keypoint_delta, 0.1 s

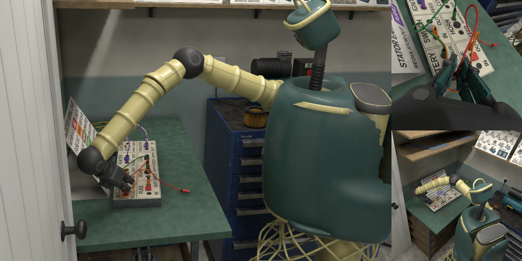R -221 732 1244, 34 70 63, 88 -1 -48, 11. Base. Camera 813, 1 38 92, 100 -4 0

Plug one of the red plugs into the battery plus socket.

R500505500506501494490502503 B500500500
